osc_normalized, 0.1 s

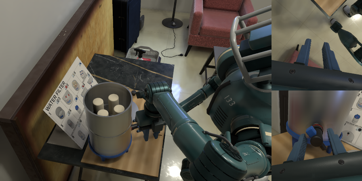R 449 -88 861, 82 57 1, 52 -74 43, 45. L 361 162 1134, 1 2 -100, -87 -49 -2, 26. Base. Camera 333 682 1836, 12 -72 -69, -98 -20 3

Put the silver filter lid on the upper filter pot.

[0.001, 0.003, 0.000, 0.000, 0.000, 0.000, 0.86, 0.000, 0.000, 0.000, 0.000, 0.000, 0.000, 0.53, 0.000, 0.000, 0.000]
